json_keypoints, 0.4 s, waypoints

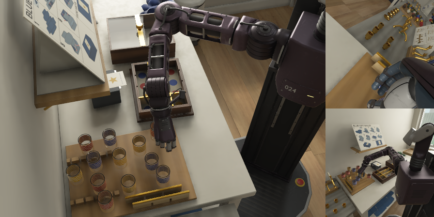R 398 -315 113, -5 -5 -100, 73 68 -7, 15, tips 13 26 104, 20 53 105, 5 53 106, -8 34 56, -18 33 50. Base. Camera 956 -32 1102, -54 -29 -79, -48 88 0
{"arm": {"points": [403.9, -309.4, 232.5, 385.1, -326.6, 114.0, 410.4, -303.3, 111.6], "thumb": [13.0, 26.1, 104.3], "index": [20.3, 53.4, 105.2], "middle": [5.2, 53.0, 105.5], "ring": [-8.2, 33.6, 55.5], "little": [-18.0, 32.7, 50.3]}, "base": [0.0, 0.0, 0.000]}

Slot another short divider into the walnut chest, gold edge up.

{"arm": {"points": [554.3, -249.3, 217.3, 533.3, -269.6, 99.6, 557.7, -245.8, 96.2], "thumb": [13.1, 25.9, 104.3], "index": [20.3, 53.5, 105.2], "middle": [5.2, 52.9, 105.6], "ring": [-8.6, 33.6, 55.4], "little": [-17.8, 32.7, 50.4]}, "base": [0.2, -0.1, 0.001]}
